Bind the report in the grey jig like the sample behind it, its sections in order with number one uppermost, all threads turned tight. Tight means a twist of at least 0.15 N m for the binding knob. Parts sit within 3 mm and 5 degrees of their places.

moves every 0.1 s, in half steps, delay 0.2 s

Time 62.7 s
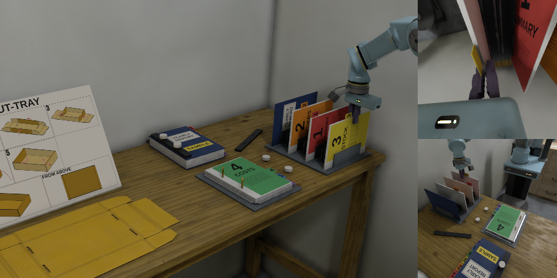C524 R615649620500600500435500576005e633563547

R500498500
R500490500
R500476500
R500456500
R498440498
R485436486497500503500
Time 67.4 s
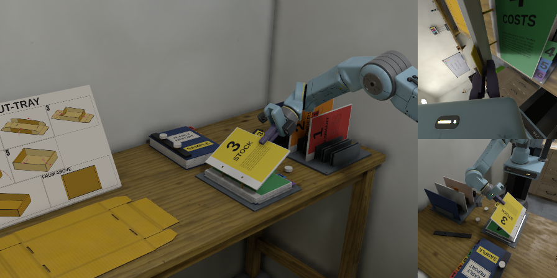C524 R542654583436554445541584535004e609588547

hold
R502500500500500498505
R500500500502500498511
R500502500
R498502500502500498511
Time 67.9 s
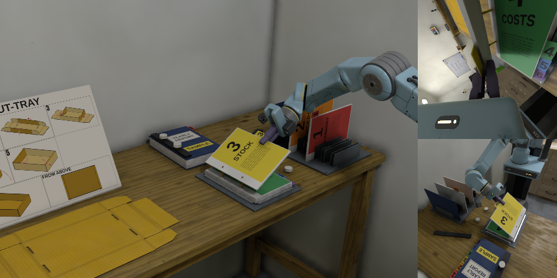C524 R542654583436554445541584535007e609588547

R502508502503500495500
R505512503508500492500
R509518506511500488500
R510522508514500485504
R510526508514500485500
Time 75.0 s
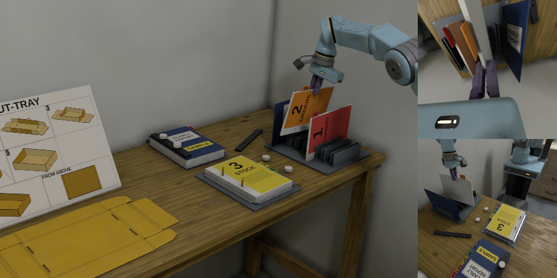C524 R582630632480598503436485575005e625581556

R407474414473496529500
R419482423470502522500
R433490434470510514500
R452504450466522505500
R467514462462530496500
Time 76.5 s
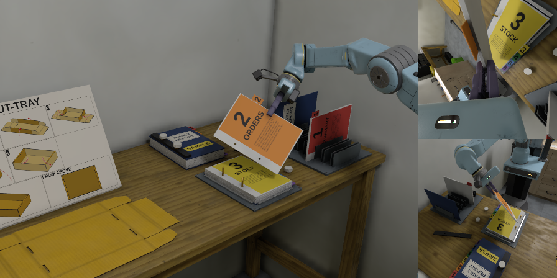C524 R546635593450571450500557582004e613585549

R481524475458538485500
R481526475460536485500e479504485
R485528482468528489500
R490532488477520493500
R495528495488512497500
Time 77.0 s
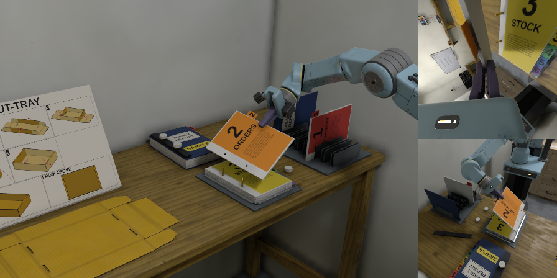C524 R541642587440558445534581548004e609586547

R498522498
R500512500
hold
hold
hold
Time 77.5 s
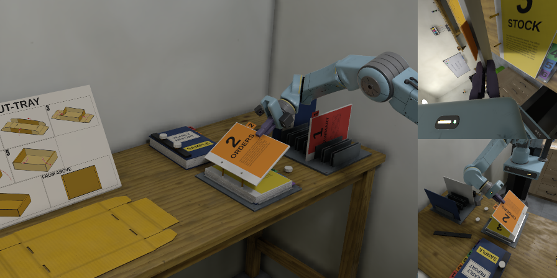C524 R539649585436554445541584535004e607589546

R500504502
R502508502
R501512504498500500500
R503512505
R503514505
R505512505
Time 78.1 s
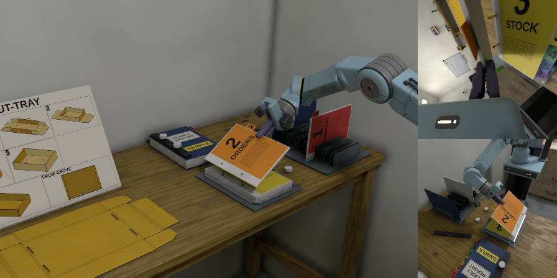C524 R539650585437554445541584536004e607590547

R503508503
R503504503
hold
hold
R502500500
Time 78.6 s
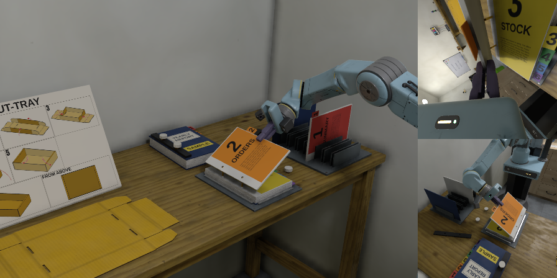C524 R540653586436554445541584535004e607592548

hold
R502500500500500498506
hold
R500500500502500498512
hold
R498500498502500498511
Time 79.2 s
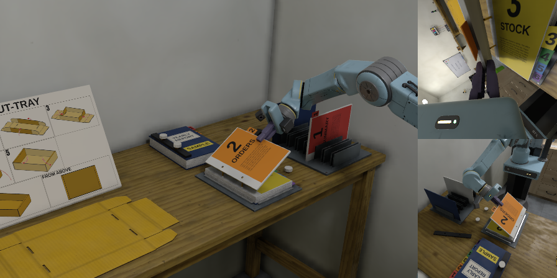C524 R541654586437554445542584535007e607592548

R502508500505500495500
R503514503508500492500
R507522506511500488500
R507526506512500484504
R507530506514500483500
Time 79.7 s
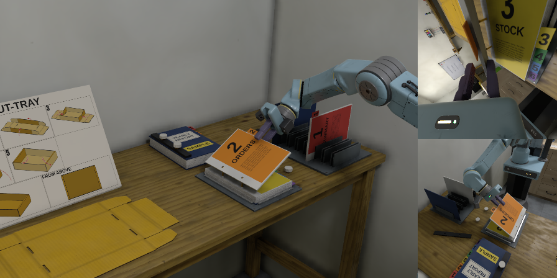C524 R541656587439560448545580539023e606591547

R508530508514500485500
R507530506513500487500
R507530506514500485506
R505530505514500483500
R505530505514500483503
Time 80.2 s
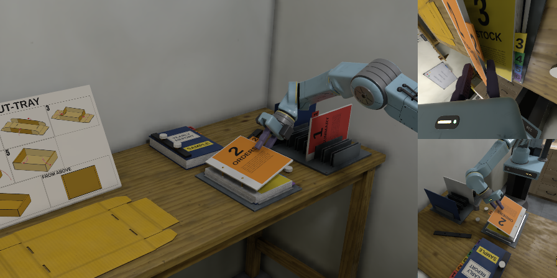C524 R543663589448573456555568548027e603593544

R503530503514500483500
R503528503511500486500
R503522503508500490500
R505518505506500493500
R509514506505500497500
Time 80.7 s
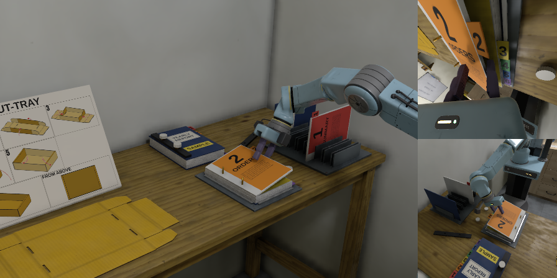C524 R545672590461586466565552556036e598595540

R512508509502500498503
R514492511503500497500
R513476513506498493500
R516450512510494490500
R521430515515486489494
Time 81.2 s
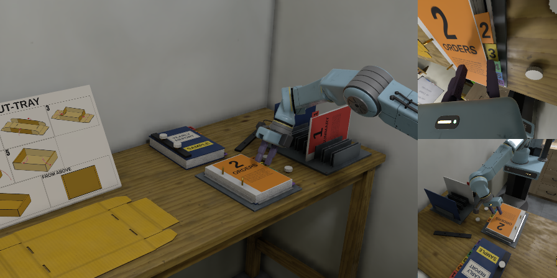C524 R547673592464588469567548557038e598596540

R532424521516468491500
R543426528517452496490
R548428531517446498500
R548428531516444500496
R547432535516444500500
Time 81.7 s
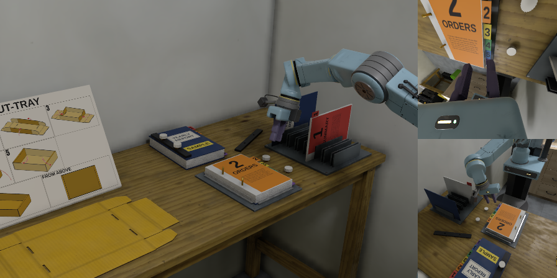C524 R554656597477594475554534577028e601587539

R551436536515444497496
R557448539515444497500
R561462546517444498500
R570474553517444498500
R573484557516444500500
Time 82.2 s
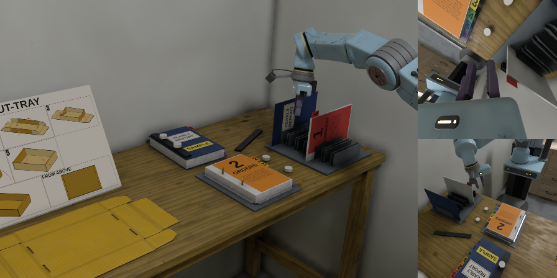C524 R568638607490598480506520598021e610580544

R578498563516444500500
R580506563515446497500
R575508558515450497500
R562506551513458499500
R543504536508470500500
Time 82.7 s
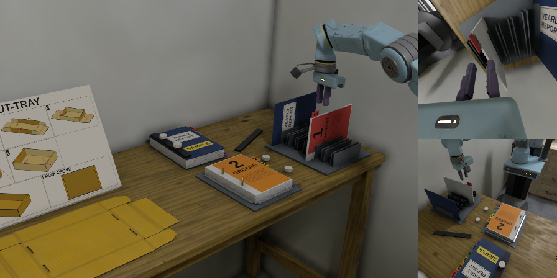C524 R591635625499600494452505587020e620578551

R526504522506482499500
R512502511
R503498503502498500500
R500500500500500500500
hold
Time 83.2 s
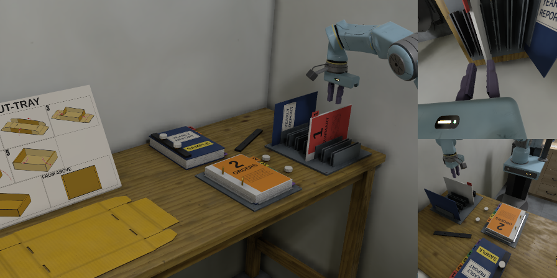C524 R600636632500600500435500576021e626577554

hold
R500508500
R500518500
R498530502
R498538502
R500538500
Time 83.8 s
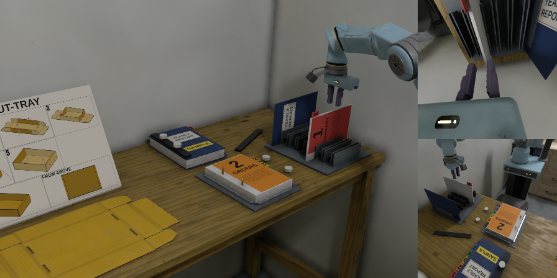C524 R600639632500600500435500576021e626578554

R502534498
R503526497
R503518495500500500480
hold
hold
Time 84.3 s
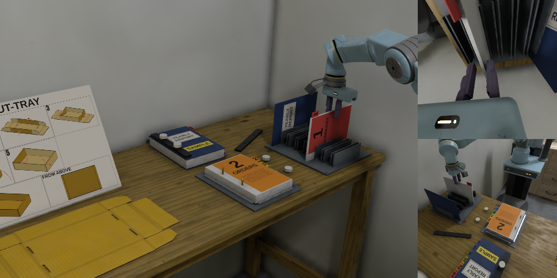C524 R600648631500600500435500576020e625580555

hold
hold
R500490500
R500478500
R500456500
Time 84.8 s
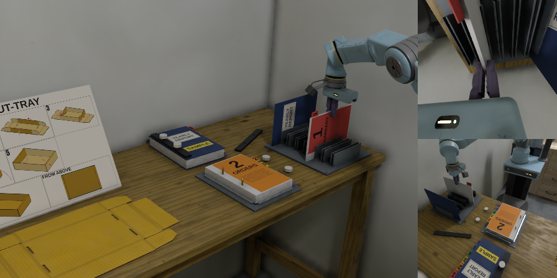C524 R600648631500600500435500576005e624579555

R498442500
R488436489497500503500
R471444473492500510500
R440456448484500519500
R412466425478500526500
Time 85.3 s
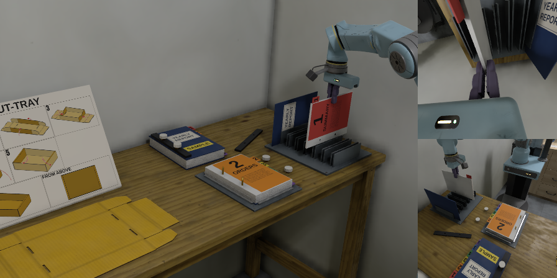C524 R599636630499600499435500576005e626576553

R398472414475498529500
R401474412473500529500
R407476420474504527500
R414482426472506523500
R428492439470514514500
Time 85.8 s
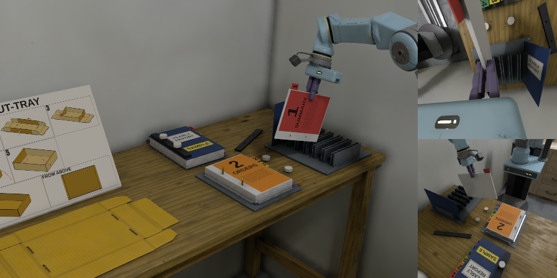C524 R574626609474594477435501576004e624570547

R444506455466526505500
R456516468464534496500
R466522478463538490500
R471526483462540485500
R473526484460542485500
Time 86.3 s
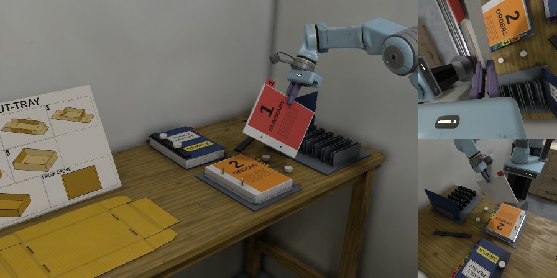C524 R559626596462583460450518585004e619572546

R473524484460542485500
R473526484462542485500e478528499
R471526483462540485500
R471526483462540485500
R472524486462542485500
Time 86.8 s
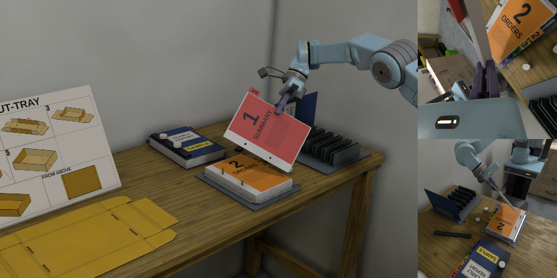C524 R551633591454572448490554584004e614581547

R472526486460542485500
R471524485460540485500
R472526486462538485500
R478530489470532487500
R485532493479524491500
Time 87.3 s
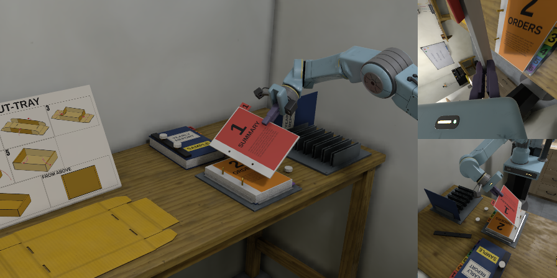C524 R542641586442558444530580552004e609586546

R493528496
R498522500498504500500
R500514500
hold
hold
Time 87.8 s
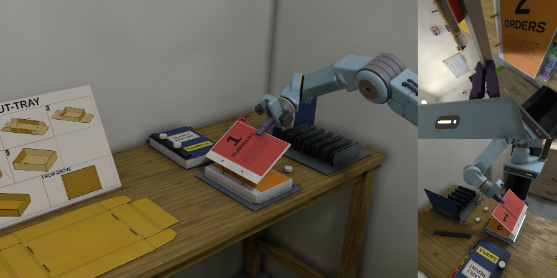C524 R539649585436555446542584536004e606589545

R500500500
R500504502
R497510503
R497514503498500500500
R500516502
R503514503
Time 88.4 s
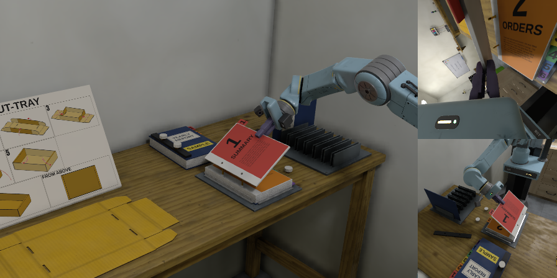C524 R539650585437555446542584536004e605590545

R505510505
R505508505
R503508503
hold
R502504502
